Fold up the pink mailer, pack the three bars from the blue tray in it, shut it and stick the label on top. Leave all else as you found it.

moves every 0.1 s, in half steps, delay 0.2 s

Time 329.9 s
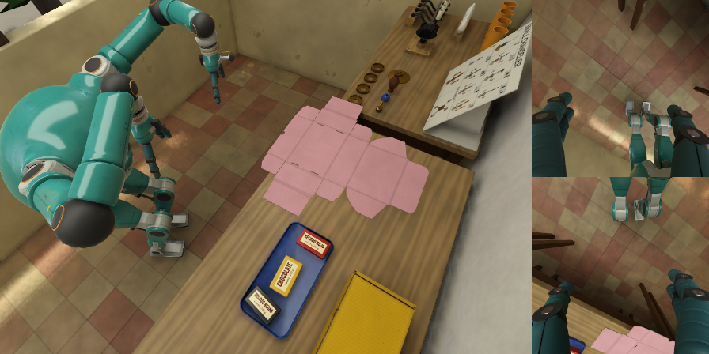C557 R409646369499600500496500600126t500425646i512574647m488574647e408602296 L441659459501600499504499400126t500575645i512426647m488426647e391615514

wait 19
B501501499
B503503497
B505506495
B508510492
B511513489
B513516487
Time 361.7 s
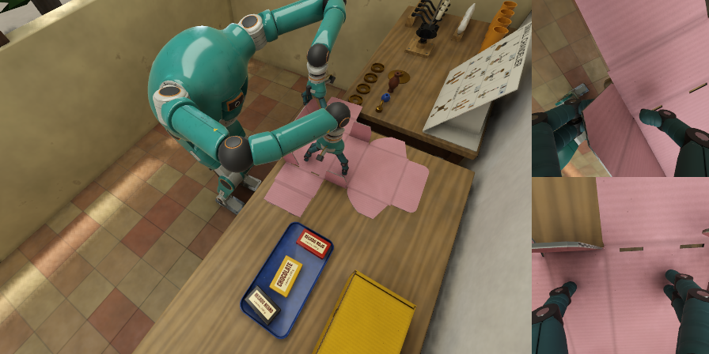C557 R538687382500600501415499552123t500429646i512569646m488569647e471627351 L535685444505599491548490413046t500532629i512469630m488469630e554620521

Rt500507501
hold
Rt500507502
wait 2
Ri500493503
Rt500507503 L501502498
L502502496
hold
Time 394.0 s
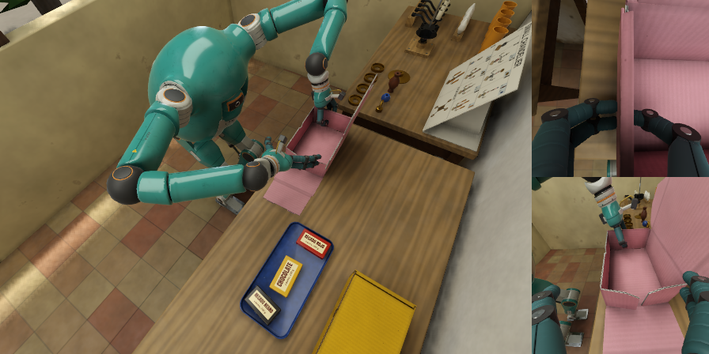C557 R509660381547548574585500447126t500411637i512588638m488587638e408624329 L546684429527593476445494416005t500512628i512490629m488490630e553611512

hold
hold
hold
R519502519475490496500t500509506i500492506m500494505
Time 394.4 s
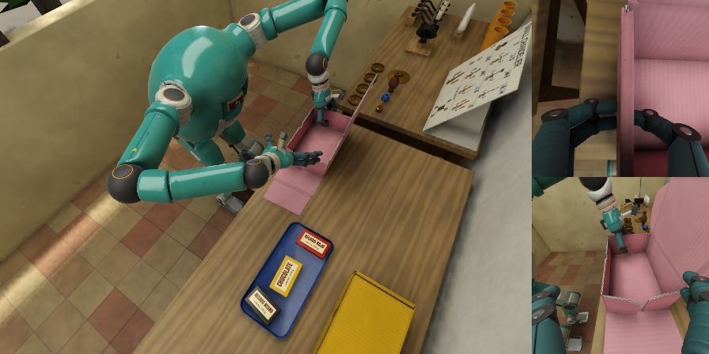C557 R509659382547547575585500447126t500411637i512588638m488588638e408623329 L546684429527593476445494416005t500512628i512490629m488490630e553611512

R537502540449482493500t500513508i500487508m500489507
R547500548439480490500t500513507i500486507m500488507
R546500545438480489500t500511504i500486504m500488505
R544502544438480489500t500508502i500495502m500489503e588456522
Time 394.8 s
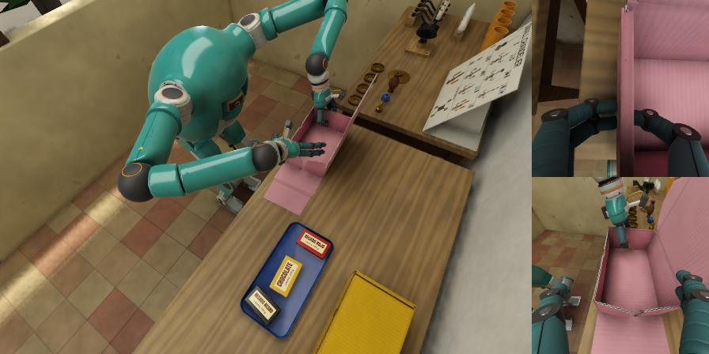C557 R515660388542566563590482459126t500422644i512577645m488579644e420620329 L546684429527593476445494416005t500512628i512490629m488490630e553611512

R545502547438480489500t500505500i500495500e592450531
R545502547438480489500t500499499i500499500m500498501e595454539
R545504547442480490500t500500502i500492502m500493502e593456547
R550512542448470491500t500513506i500487503m500487503e592466553 Lt500496499i500505497m500504499
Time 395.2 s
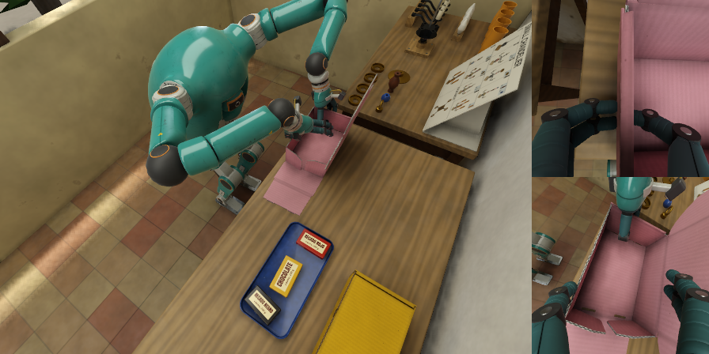C557 R525661398540585533592462488124t500427645i512569647m488569647e440610336 L546684429527593476445495416005t500512628i512490629m488490630e553611512

R557522537455458492500t500522508i500484503m500484503
R559536529471448496500t500526508i500484501m500484501
R562544524488440498500m500490500
R563548518496438498500t500523508i500497500m500497500
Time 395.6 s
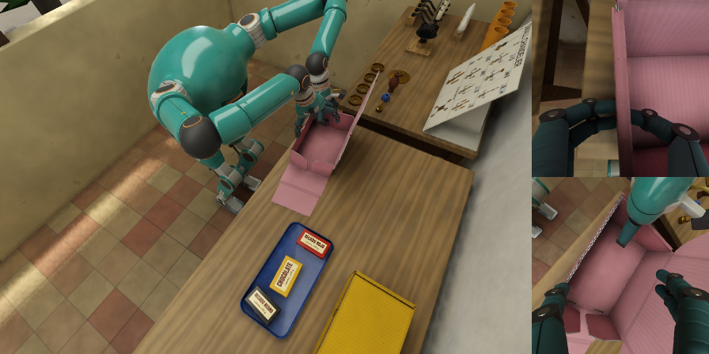C557 R534661406533593516589464529116t500420643i512553650m488553650e459605348 L546683430528593477446495416007t500511629i512486630m488489631e553611513

R564552516502440496500t500515503i500519497m500519497 Lt500498499
R546548511507462490500t500521505 Li500512495
Rt500529508 Lt500497498i500514494m500506497
Rt500537513 Lt500496497i500516492
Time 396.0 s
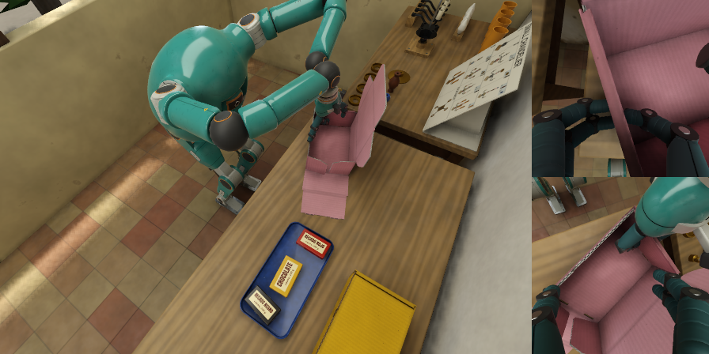C557 R543664409517596521574473562126t500407634i512563648m488563648e471611356 L546683430528593477447495416009t500512629i512482631m488490631e553611513

R514532499513496484500t500540514 Lt500495497i500515493m500506497
Rt500543514 Li500516493
Rt500546514 Lm500507496
Rt500550514 Li500516492
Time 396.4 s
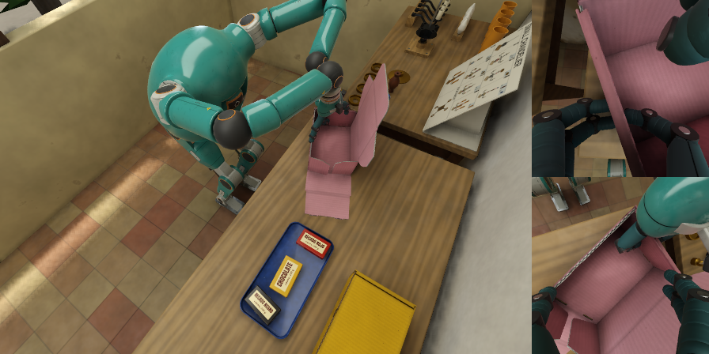C557 R542665409517597519574475562126t500409634i512568646m488568647e471611356 L546683430528593477447495416009t500511629i512482631m488490631e553611513

Rt500553514 Lt500495497
R517532502t500554514
R502530501516502483500t500551512e471518464 Lt500493495i500514496
R488526496516512483500t500550511e459508458
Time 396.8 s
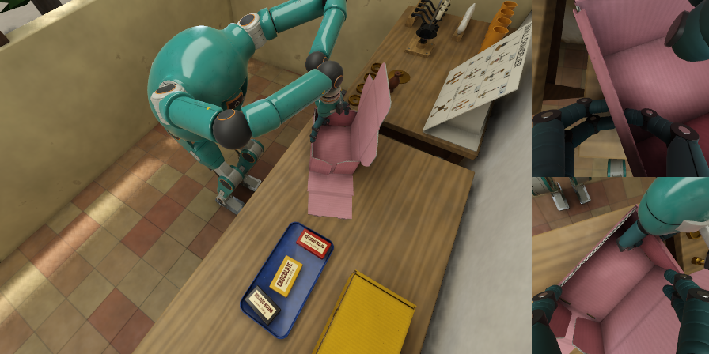C557 R542664408517597518574475562126t500415638i512568646m488568646e471610356 L547683431528593477447495415009t500511629i512481631m488490631e553611513

R477522497517516484500
R473520495515518485500t500536505
R472516492514520487500t500525502
R471508491510520490500t500513501
